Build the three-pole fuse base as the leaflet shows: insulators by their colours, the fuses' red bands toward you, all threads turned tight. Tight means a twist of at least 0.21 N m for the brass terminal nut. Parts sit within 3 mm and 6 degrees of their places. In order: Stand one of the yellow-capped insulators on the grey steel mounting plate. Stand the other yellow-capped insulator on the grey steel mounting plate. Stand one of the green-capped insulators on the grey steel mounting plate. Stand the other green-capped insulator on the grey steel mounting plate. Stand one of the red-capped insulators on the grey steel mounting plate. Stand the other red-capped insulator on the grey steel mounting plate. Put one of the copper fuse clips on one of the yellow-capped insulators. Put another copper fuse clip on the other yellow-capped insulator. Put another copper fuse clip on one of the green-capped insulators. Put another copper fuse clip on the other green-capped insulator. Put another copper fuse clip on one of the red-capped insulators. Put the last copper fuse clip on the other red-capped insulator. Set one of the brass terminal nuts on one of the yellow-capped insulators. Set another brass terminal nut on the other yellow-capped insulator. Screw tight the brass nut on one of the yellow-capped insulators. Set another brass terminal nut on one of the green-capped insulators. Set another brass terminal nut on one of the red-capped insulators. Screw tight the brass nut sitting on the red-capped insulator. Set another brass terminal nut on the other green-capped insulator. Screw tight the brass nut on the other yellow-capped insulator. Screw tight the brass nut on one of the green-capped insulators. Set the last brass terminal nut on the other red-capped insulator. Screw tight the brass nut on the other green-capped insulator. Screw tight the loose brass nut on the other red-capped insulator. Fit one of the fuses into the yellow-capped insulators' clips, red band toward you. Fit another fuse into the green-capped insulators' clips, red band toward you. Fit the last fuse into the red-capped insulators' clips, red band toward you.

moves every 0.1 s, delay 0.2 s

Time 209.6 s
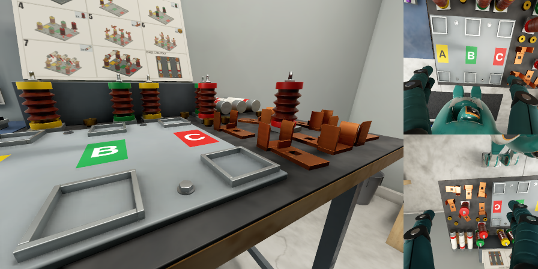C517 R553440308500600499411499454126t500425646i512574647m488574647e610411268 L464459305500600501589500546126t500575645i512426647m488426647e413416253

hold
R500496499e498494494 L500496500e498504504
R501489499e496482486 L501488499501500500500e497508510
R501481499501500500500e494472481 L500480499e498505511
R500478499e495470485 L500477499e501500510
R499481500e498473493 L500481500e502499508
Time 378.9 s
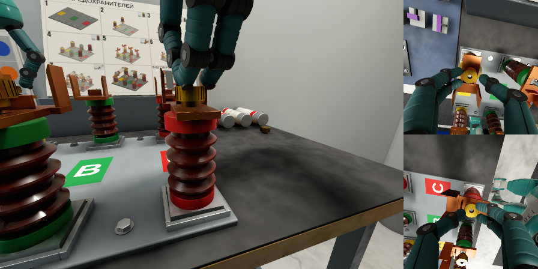C517 R499496288500600501559501419019t500482644i512517646m488518646e563439327 L411496327501600500591499541029t500523646i512478646m488477647e398445253

R499504499500440499500t500497501i500503501e495513504
R499504499500441499500t500502501i500497501m500497501e496512504
R500503499501441499500t500503501e496512503
R501503500501455499500i500495500m500495500
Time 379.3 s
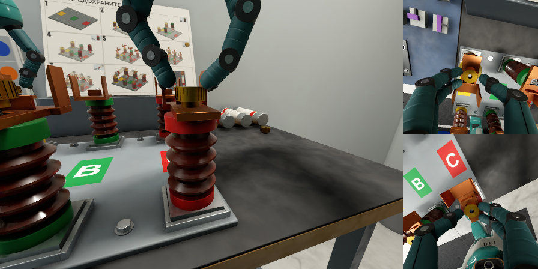C517 R499497288499600500600501496026t500478645i512521646m488521646e562445328 L411496327501600500591499541029t500523646i512478646m488477647e398445253

Rt500504500i500496500m500496500
R500500500500511500500t500502499i500498499m500498499
R500500500499538501500t500506497i500496498m500496498
R500501501499554501500m500495498
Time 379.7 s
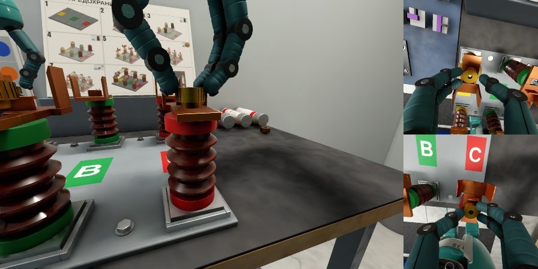C517 R499498288500600500590500543020t500481646i512517647m488518647e560449329 L411496327501600500591499541029t500523646i512478646m488477647e398445253

R500501501500559501500t500506498i500496499m500495499e504486496
R500501500500559501500t500504499i500498500m500496499
R500501500500559501500t500502500m500495499
R500501500500560501500
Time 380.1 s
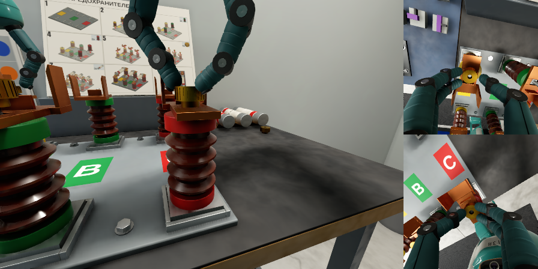C517 R499497288499600500594501466015t500484644i512514645m488518646e562444328 L411496327501600500591499541029t500523646i512478646m488477647e398445254

R500502500499560501500t500502500i500498500e503488496
R500502500499545501500t500501500i500499500m500497499
Rt500497501i500503501m500501500
R499500501500489500500t500492502i500507501m500506501
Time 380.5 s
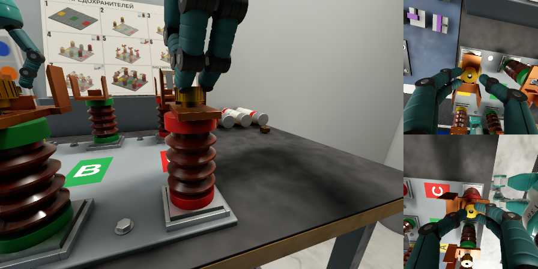C517 R499497288500600500535501406012t500486644i512514645m488516646e563439327 L411496327501600500591499541029t500523646i512478646m488477647e398446254

R499497501500462499500t500491502i500509501m500507501
R499496500500446499500t500492502i500508501m500507501
R500498499500441499500t500496500i500504500m500504500
R500501499501441499500e497509503
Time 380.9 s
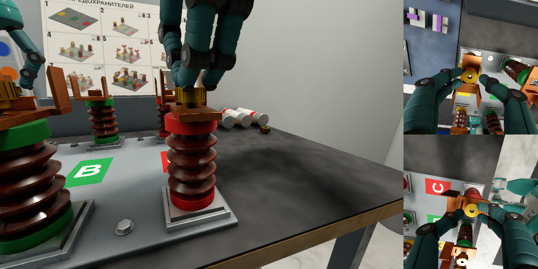C517 R499496288500600500559500420024t500479645i512520646m488520647e563440327 L411496327501600500591499541029t500523646i512478646m488477647e398445253

R500504500501440499500
R500504500500440499500t500505500i500495500m500495500
R500503499500441499500t500504500
R500503499500454499500t500504500
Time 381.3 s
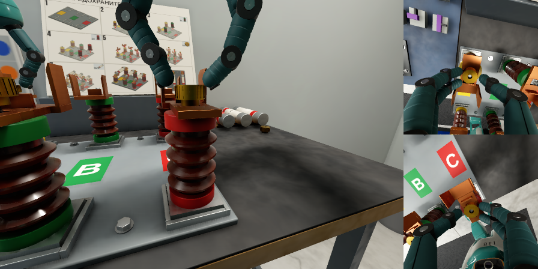C517 R499496288500600500600500496029t500476645i512522646m488523647e562444328 L411495327501600500591499541029t500523646i512478646m488477647e398445254

R500501500500478500500t500504500i500495500m500495500
R500500500t500502499i500499499m500498499
Rt500506498i500497498m500495498
Rt500509497i500495498m500493497
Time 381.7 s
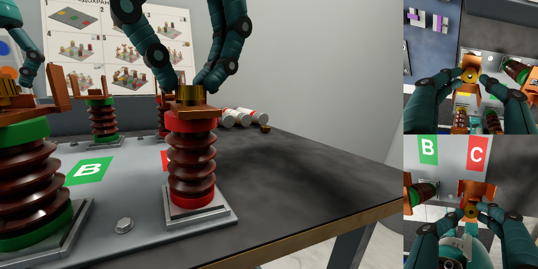C517 R499497288499600500588501547020t500481645i512517647m488518647e560449330 L411495327501600500591499541029t500523646i512478646m488477647e398445254

R500500500500501500500
R500500500500503500500i500495499m500493498
R500501500500517500500t500503499i500499500m500496499e503493499
R500501501500539500500i500499500
R500501501500554500500
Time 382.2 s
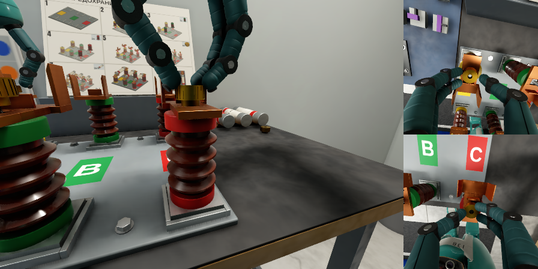C517 R499497288499600500590501543015t500484644i512515645m488517646e560449330 L411495327501600500591499541029t500523646i512478646m488477647e398445254

R500502501500559501500i500499500m500497499
R500502500500560501500t500502500e504488497
R500502500499560501500
R500502500499560501500
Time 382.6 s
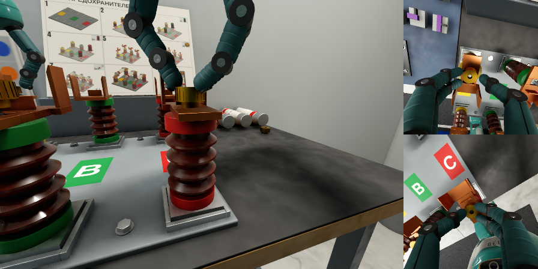C517 R499497288500600501594501466014t500484644i512515645m488516646e561445328 L411496327501600500591499541029t500523646i512478646m488477647e398445253

R500502500500560501500e503489497
R500502500500546501500t500501500m500498500
Rt500497501i500503501m500502501
R500500501500490500500t500492501i500507501m500506501
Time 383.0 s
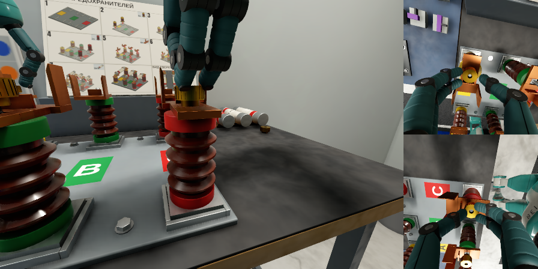C517 R499497288500600501535501406012t500486644i512514645m488515645e563440327 L411495327501600500591499541029t500523646i512478646m488477647e398445254

R499497500500464499500t500491501i500508501m500507501
R499496500500449499500t500492501i500507501m500507501e498506502
R499497499500444499500m500504500e497506502
R500500499500443499500t500499500i500501500
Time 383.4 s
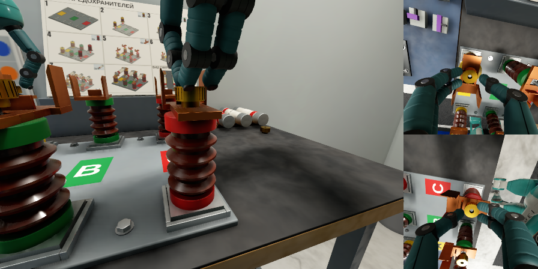C517 R499496288500600500559500419025t500478645i512520646m488520646e563440327 L411496327501600500591499541029t500523646i512478646m488477647e398445253

R500503500500443499500
R500503500500443499500
R500502499500443499500e496512503
R500502499500456500500m500499500
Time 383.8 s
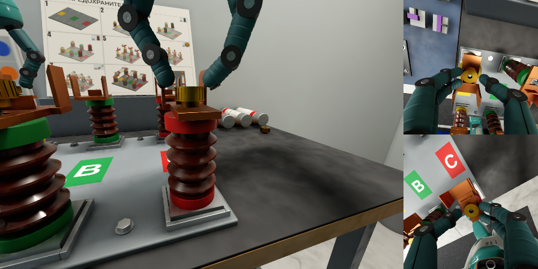C517 R499496288500600500600500492029t500476645i512522646m488523646e561445328 L411496327501600500591499541029t500523646i512478646m488477647e398445253

R500502500500479500500
R500501500500494500500
hold
hold
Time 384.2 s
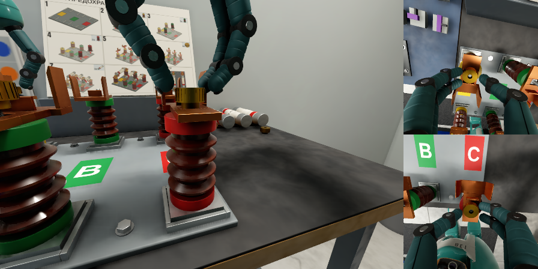C517 R499497288500600500591501542029t500476645i512522646m488522646e560449329 L411496327501600500591499541029t500523646i512478646m488477647e398445253

R500502500500502500500t500504500i500495500m500496500 L500503501t500495500i500505500m500506500
R499505500501503500500 L500506501
Rt500504500m500496500 Lt500495500m500506500
R500501500500502500500t500504500i500495500m500496500 L500501500500501501500t500495500i500505500m500501499
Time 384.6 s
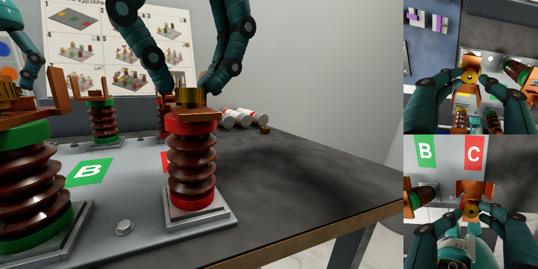C517 R499498288500600500591501540025t500478645i512520646m488521646e560449330 L411497327501600500591499541025t500521646i512479647m488479647e398446254

Rt500504500i500500501m500501500 Lt500499500i500505500
R500500500500502500500t500501500i500499500m500499500 L500501500500502500500t500498499i500501500m500503499
R499500500500502500500t500511496i500491497m500491497 Lt500488495i500509497m500512497
R500500500500504500500t500522489i500482492m500481493 L500500500500504500500t500478490i500516493m500519493
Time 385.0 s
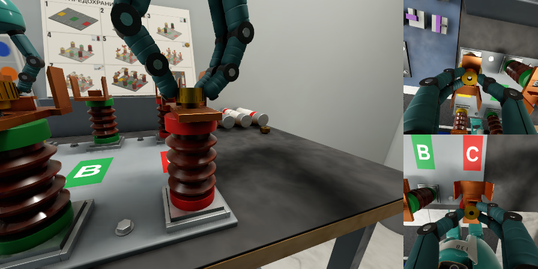C517 R499499288500600500592500538020t500481646i512518647m488519647e560450330 L411497327500600500592500540020t500519646i512483647m488480647e398446254

R500500501500514500500t500529484i500476488m500476489 L500500500500514500500t500477489i500517493m500519493
R500500501500524500500i500477489 L500500500500524500500t500476488i500517492m500520492
R500500500500528501500t500528485i500477490m500477490 L500500500500528500500t500474486i500519491m500522491
R500499500500527501500e503492499 L500500500500527500500t500471484i500521490m500524489
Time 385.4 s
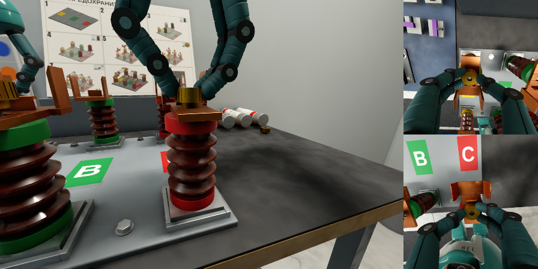C517 R499499288500600500597500524015t500483644i512515646m488517646e560449329 L411498327500600500597500526017t500517645i512484646m488483647e398446254

R500499500500521500500 L500500500500521500500t500470484i500522490m500525489
R500499500500516500500 L500499500500516499500
R500499500499512500500 L500499500500512499500
R500500500499509501500 L500500500500508500500
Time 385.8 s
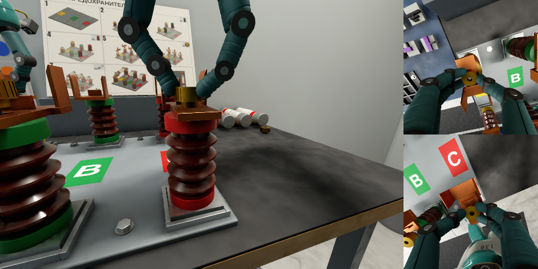C517 R499499288500600501599500489015t500483644i512515646m488517646e560447329 L411498327500600500600500491016t500517645i512484646m488483646e398447254

R500500500500506501500 L500500500500506500500
R500500499500504500500 L500499500500505500500
R500500499500503500500
hold
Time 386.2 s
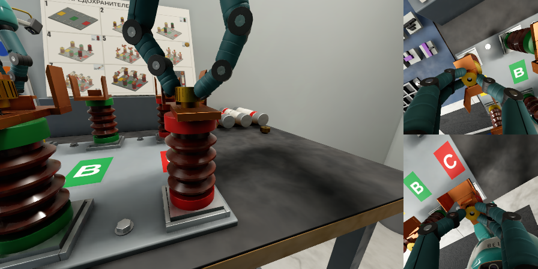C517 R499499288500600500598500478016t500483644i512515646m488517646e561446329 L411498327500600500598500480016t500517645i512485646m488483646e398447254

hold
hold
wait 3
R500499499t500515494i500488496m500487496 L499498500t500484494i500511496m500513496
Rt500499500i500499500m500499500 Lt500499500i500501500m500501500
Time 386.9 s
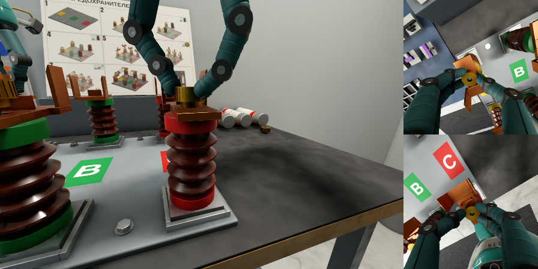C517 R499499288500600500597500477015t500483644i512515646m488517646e561446329 L411498327500600500598500479016t500517645i512485646m488483646e398447254

Rt500498500i500501500m500501500 L500498500t500501500i500499500m500499500
R500499500t500498500i500503500m500502500 Lt500502500i500497500m500497500
Rt500498500i500504500m500503500 L500499499t500503499i500496499m500496499
hold
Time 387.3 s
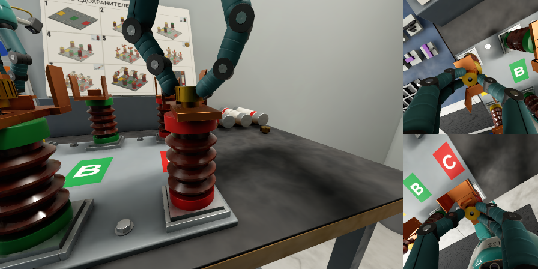C517 R499498288500600500597500477020t500481645i512517647m488519647e561446329 L411497327500600500598500478020t500520646i512483646m488481647e398447254

Rt500498499 Lt500502499i500497500
Rt500500499i500501499 Lt500501500m500499500
Ri500500499 Li500498500
Lt500501501i500498501
hold
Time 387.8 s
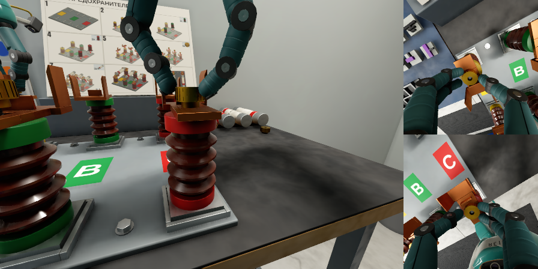C517 R499498288500600500597500476025t500479644i512520646m488522647e561446329 L411497327500600500598500478027t500523645i512479646m488478646e398447254

hold
hold
L500501500
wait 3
R501491500 L500500500500482500500
R502481503t500497501i500503501m500502500 L500500501500464500500t500495500i500505500m500504500
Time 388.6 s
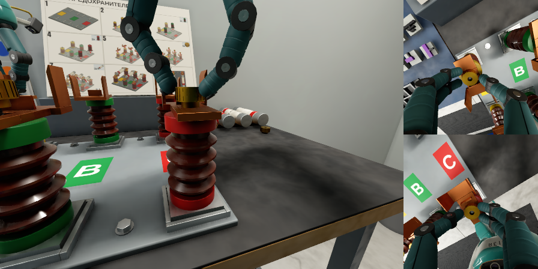C517 R499498288500600500597500476025t500479644i512520646m488522647e561446329 L411497327500600500598500478029t500523646i512477647m488477646e398447254

R508474513500501500500i500504501 L500500501500458500500t500494500
R515473524t500496501m500502500 L501501500500460500500i500506500m500504500
R523484537500502500500m500502500 L501501500500475500500t500499500i500506500m500504500
R529499548e549506489 L500500500500492500500t500498499i500501499m500501500
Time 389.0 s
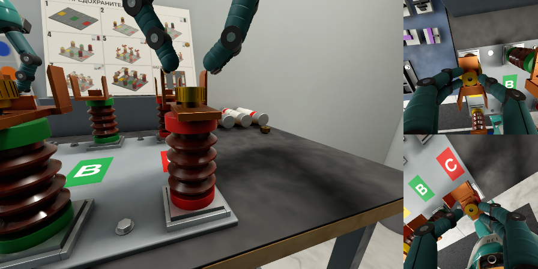C517 R501491291500600500597500476028t500477645i512522646m488523647e565443328 L411497327500600500598500520023t500520646i512480647m488480646e398447254

R534513554i500501500e552511486 L500500500500500500500t500487495i500510496m500508497
R536520554e547513484 L501500500500502500500t500475488i500518492m500517493
R536526554501499499500e541511483 L500500500500502500500t500468483i500525489m500523490
R536531553e535510483 L500500500500504500500
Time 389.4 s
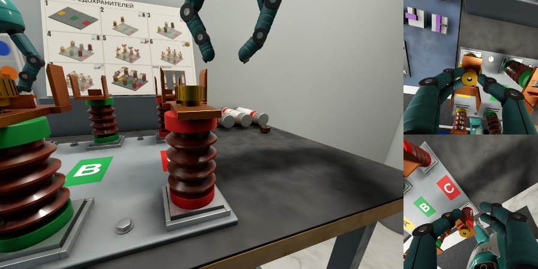C517 R512489310499600500597501474032t500475645i512524647m488524647e584445323 L411497327500600500591500541020t500519646i512482647m488481647e398447254

R535531552500498499500e528508485 L499499500500514500500t500475488i500520492m500518493
R535531551 L499499499500525500500t500479490i500517493m500515494
R534531552 L500500499500528500500
R534531552501499500500 L500500500500526500500t500477488i500519492m500517493
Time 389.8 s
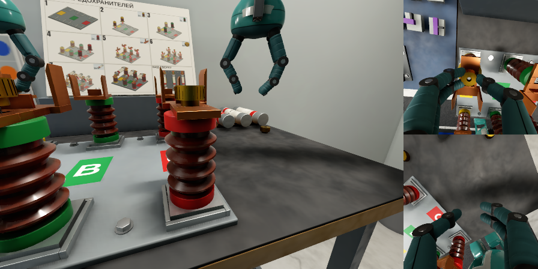C517 R528502333500600499597500475032t500475645i512524647m488525647e600449316 L411497327500600500595500531016t500516645i512483646m488483646e398447254

R533531551501498500500 L499500501500521500500t500474486i500523490m500517493
R531530548 L499500501500516500500t500471484i500526488m500519492
R523523537500499500500 L500500500500512500500m500518492
R514515524 L500500500500509500500
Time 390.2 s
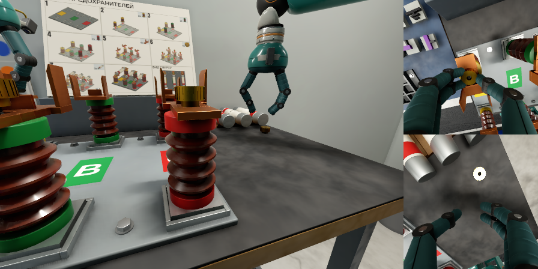C517 R543515356500600500597500477032t500475645i512524647m488525647e604453314 L411497327500600500600500494015t500516645i512482646m488485645e398448254

R506507512 L500500500500506500500
L500500501500505500500
hold
hold
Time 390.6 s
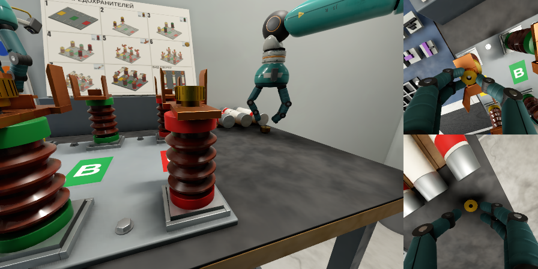C517 R551522368500600499597500478032t500475645i512524647m488525647e603457316 L411497327500600500598500481015t500516645i512482646m488485645e398448254

L500500500
hold
Lt500478490i500521492m500513495
L500499501t500492497i500507498m500505498
Lt500501500i500499500m500499500
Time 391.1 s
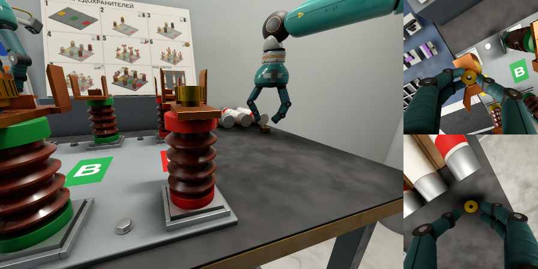C517 R550522368500600500598500478032t500475645i512524647m488525647e603457316 L411497327500600500598500479015t500516645i512482647m488485645e398448254

L500499500t500502500i500498500m500498500
Lt500503500i500497500m500497500
Lt500503500m500497500
hold
Lt500501499
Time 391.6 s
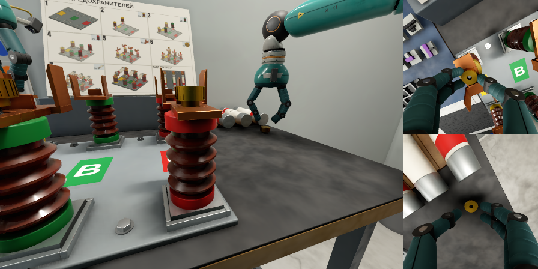C517 R550522368500600500598500478032t500475645i512524647m488525647e603457316 L411497327500600500598500478022t500520645i512479647m488482646e398448254

Lm500500499
Lm500500499
hold
R500502500 L500498500
R499509501 L500489500500498500500
R499516501500499499500t500503501i500495500m500495500 L501479498500493500500t500502501i500499500m500499501
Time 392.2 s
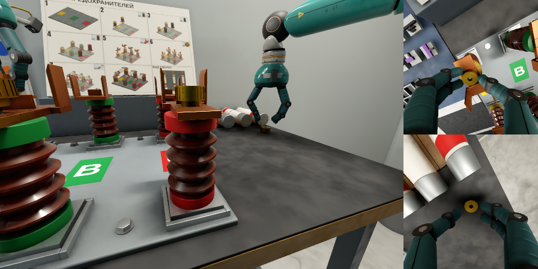C517 R550522368500600500598500478032t500475645i512524647m488525647e603457316 L411497327500600500598500478025t500521644i512477647m488480645e398448254

R499516500t500504501m500494500 L504473490500479500500m500498501
R500512500t500504500i500495500 L506472481500463500500t500503501m500497502e493480486
R500507500t500506500i500495500m500494500 L507478474500453500500m500498501e488481480
Rt500506500i500495500m500494500 L508486470499447500500e486484477
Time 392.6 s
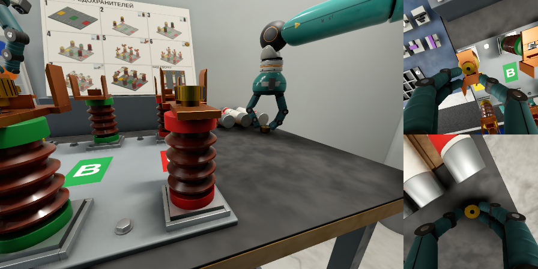C517 R550528368500600500598499479026t500478646i512521647m488521647e602459316 L412488324500600500600500500028t500523645i512477647m488479646e398444253

Ri500495500m500494500 L509492469499446500500m500499500e485489476
Rt500502499i500498499m500497499 L509496469499446500500e486491477
R500501500t500506497i500496498m500495497 L509498469499445500500e488491478
Rt500510495i500493497m500493496 L509499469500445500500e489490476
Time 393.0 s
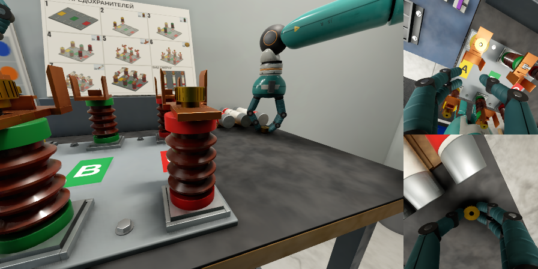C517 R550530368500600500598500479019t500481646i512518647m488517648e602459317 L416482311500600500571500571030t500524645i512477647m488477647e392437243

Rm500492497 L509500469500445500500e490490476
Ri500493498 L509500469499445500500
Rt500509497 L509500469499445500500
L509503468499445500500
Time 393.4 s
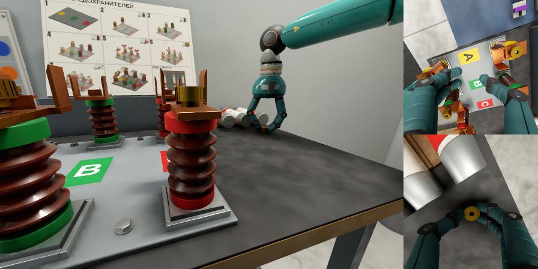C517 R550530368500600500598500479018t500482645i512517646m488517646e602460317 L420482297500600501497499600030t500524645i512477647m488477647e387433232

L509502469500446500500e495491477
L509503469500445500500e497490477
L509504470499445500500e496492477
L509506469499445500500e497494479
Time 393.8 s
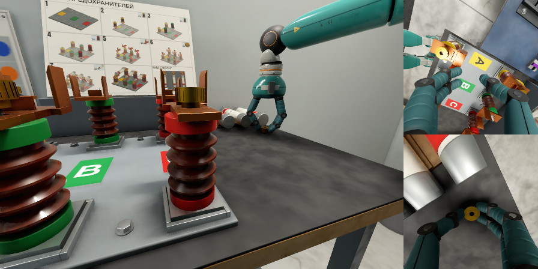C517 R550530368500600500598499479018t500482645i512517646m488517647e602459317 L424483284500600501424499565030t500524645i512477647m488477647e384429222

L509510471500447500500e497496481
L507513474500450500500e497499484
L504513483499461500500e498499490
L502512492499475500500
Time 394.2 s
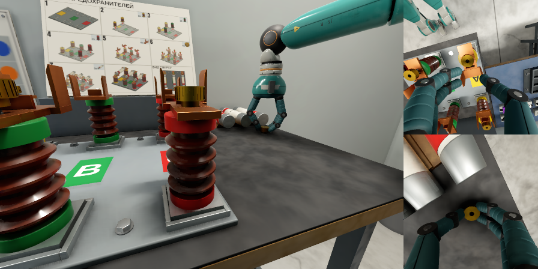C517 R550530368500600500598500479018t500482645i512517646m488517647e602459317 L428486271500600501400500491030t500524645i512477647m488477647e382426212

L501507497500488500500
L500502500500496500500
hold
L500500500
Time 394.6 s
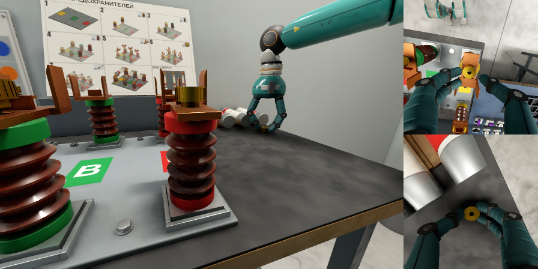C517 R550530368500600500598500479018t500482645i512517646m488517647e602459316 L429490267500600501409500459030t500524645i512477647m488477647e382426209

R500499500 L500501500
R498494499 L500505500
R494487498500499500500 L501509499t500496500i500505500m500504500
R483478495500497500500 L501511499t500495500i500506500m500505500
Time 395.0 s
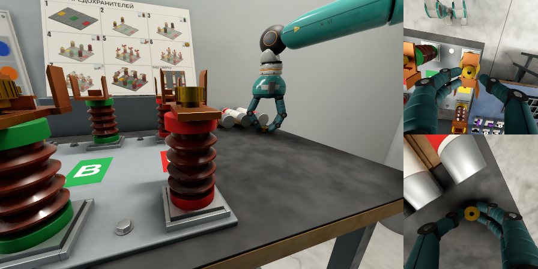C517 R550529368501600500598499479018t500482645i512517646m488517647e602459317 L429491267500600500409500459030t500524645i512477647m488477647e382426210

R471471491500495500500 L501511500499500499500m500505500
R461466489500493500500e482491511 L500507500499502499500t500495500i500505499m500505500
R456465488500492500500 L500503500500508500500t500499500i500502499m500501500
R450466486500492500500 L500501500501527500500t500496499i500504499m500503499
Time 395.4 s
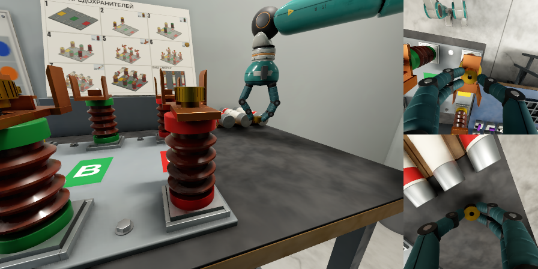C517 R541519365500600500599500484018t500482645i512517646m488517647e599458318 L429495267500600499409500459021t500520645i512482647m488481647e381428211

R444467484500491500500 L500501500500546500500t500494497i500506498m500505498
R440468484500489500500 L499501501500555499500i500505498e498505501
R439470485500489500500 L500500501500557499500t500493498i500505499m500506499
R438473485500489500500 L500500501500558499500m500506498
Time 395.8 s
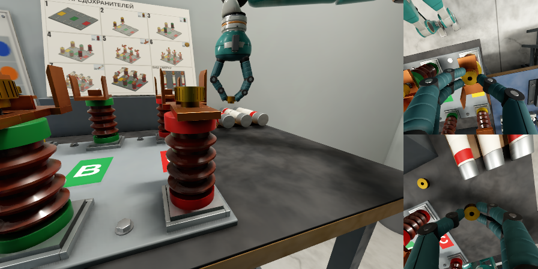C517 R518504359500600501600500498018t500482645i512517646m488517647e586455325 L429496267500600499400500507019t500519645i512483646m488482646e380430212

R437477485500489500500 L501500501500558500500e499504503
R436482484500489500500 L501500501500557500500
R435487482500490500500e441486497 L501500501500557499500
R435493480500492500500e443483491 L501500500500558499500
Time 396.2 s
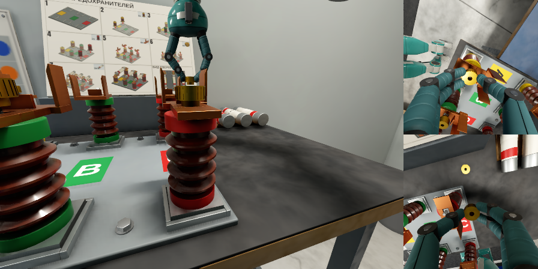C517 R490493352501600500599499515018t500482645i512517646m488517647e562452330 L429495267499600499441500581019t500519645i512484647m488482646e380431212

R436498477500494501500 L501500500500558499500
R438503476500495501500 L501501500500558499500
R443504477500496501500 L501500499500558499500t500492497i500505498e498504499
R459506479 L501500499500557500500t500491497i500506498m500507498
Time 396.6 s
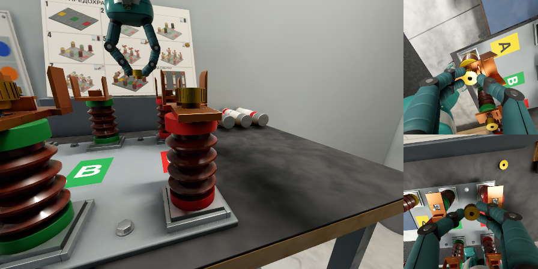C517 R462491343501600500596499526018t500482645i512517646m488517647e536447327 L430496268500600500523500597019t500519645i512484647m488482646e379434213

R476506483 L501500499500553500500t500492497i500505498m500506498
R490504491 L501500499500534500500t500491497i500506498m500507498
R497502497 L500500499t500490497
L500500499500502500500m500508498
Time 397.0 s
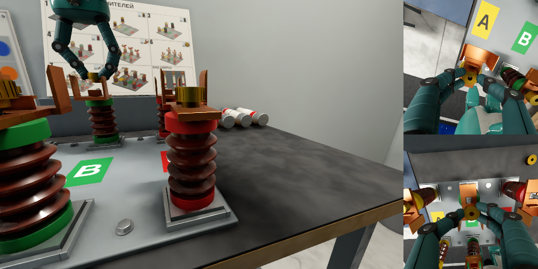C517 R446493334500600500596500529018t500482645i512517646m488517647e518448320 L430496268499600500586500551019t500519645i512484647m488482646e378436214

hold
Lt500493497i500505498m500506498
R498501505 L500500499500498500500t500498499i500502499m500502499
R497503509 L500499500500496500500t500501500i500499500m500499500
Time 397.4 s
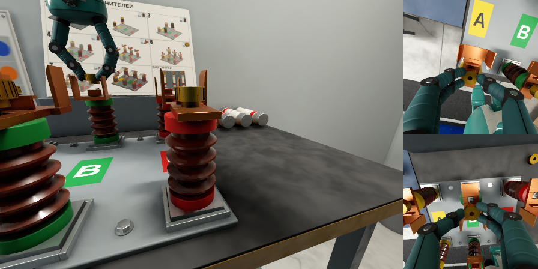C517 R446494334500600500596500529018t500482645i512517646m488517647e518448320 L430496267500600500588500547018t500518645i512484647m488482647e378437214

R497504507 Lt500502500i500498500m500498500
R499505502 L500499500t500503500i500496500m500497500
R500506500 Lt500503500i500496500m500496500
R500506500 Lm500498500
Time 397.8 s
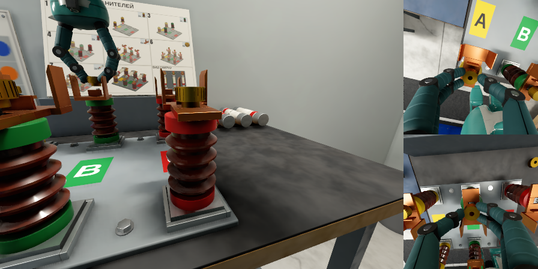C517 R445495337500600500596500529018t500482645i512517646m488517647e516449319 L430496267500600500587500550022t500521646i512482647m488480647e378437214

R500505500 Li500497500
hold
hold
hold
